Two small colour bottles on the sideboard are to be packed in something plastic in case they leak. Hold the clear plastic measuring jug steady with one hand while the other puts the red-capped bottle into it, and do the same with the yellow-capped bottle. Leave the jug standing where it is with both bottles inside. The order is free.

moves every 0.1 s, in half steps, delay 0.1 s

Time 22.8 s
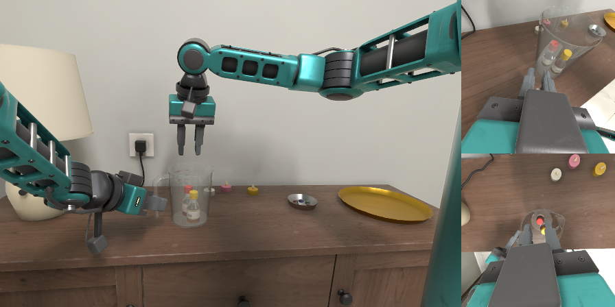C513 R479532400491595530596501526033e557489385 L464562386541547578589500454018e449490287

R516438486500500500540
R513460488500500500540
R507482495501500498539
L498500499
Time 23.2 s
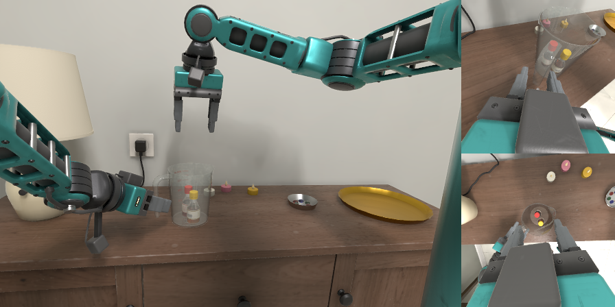C513 R482520397491595530596501526073e559483387 L464562386541547578589500453041e449490287

L493500487
L485500472500500500540
L476498454500500500540
L470494440500500500540
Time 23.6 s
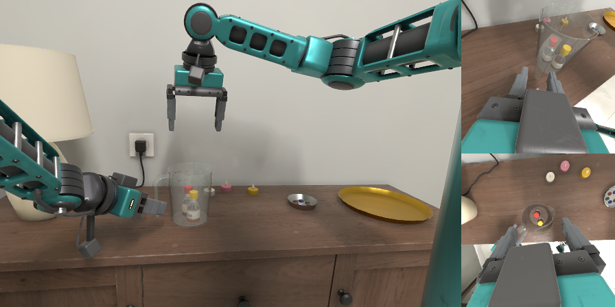C513 R482520397491595530596500526094e559483387 L462562382541547578589500454042e447489285

L466488434500500500540
L467484436500500500539
L475486452
L483490467
